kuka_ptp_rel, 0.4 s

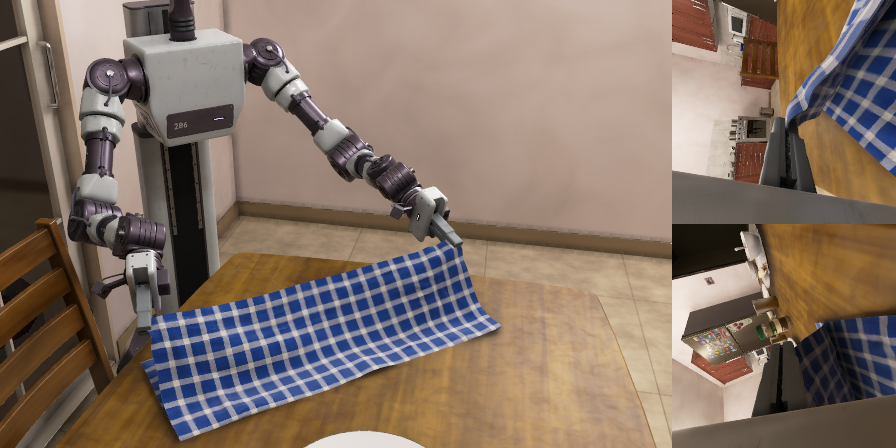R joints 39 22 -16 77 12 -47 -66, 794 -385 123, 89 -32 -31, -29 11 -95, 2. L joints 47 20 -26 68 -6 -36 -54, 844 257 123, 95 1 -31, -31 0 -95, 2. Torso joints 603. Camera 1791 -636 813, -76 48 -44, 53 85 0

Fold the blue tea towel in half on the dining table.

R: PTP_REL {A1 -5.78, A2 0.30, A3 0.57, A4 4.03, A5 0.70, A6 -5.21, A7 0.86}
R: GRIP(0.0)
L: PTP_REL {A1 -5.03, A2 0.92, A3 3.16, A4 2.86, A5 -6.43, A6 -2.74, A7 1.67}
L: GRIP(0.4)
